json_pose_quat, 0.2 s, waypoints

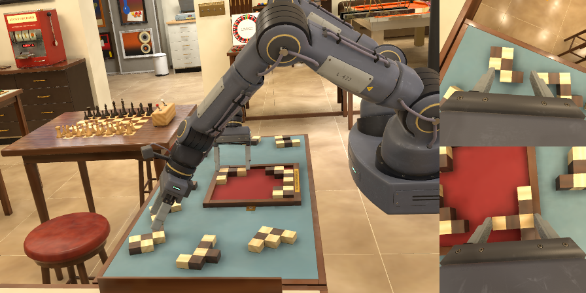R 515 -114 33, 1 49 -87, 100 -1 0, 82. L 656 236 58, 51 16 -84, 30 -95 0, 69. Base. Camera 325 1136 550, 17 -93 -33, -99 -14 -10
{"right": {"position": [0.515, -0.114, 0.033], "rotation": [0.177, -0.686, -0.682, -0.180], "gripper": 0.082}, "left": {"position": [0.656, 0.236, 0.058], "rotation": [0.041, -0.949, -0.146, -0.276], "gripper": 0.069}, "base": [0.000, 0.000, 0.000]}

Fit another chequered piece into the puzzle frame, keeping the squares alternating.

{"right": {"rotation": [0.176, -0.686, -0.682, -0.181], "gripper": 0.073}, "left": {"position": [0.656, 0.236, 0.054]}}
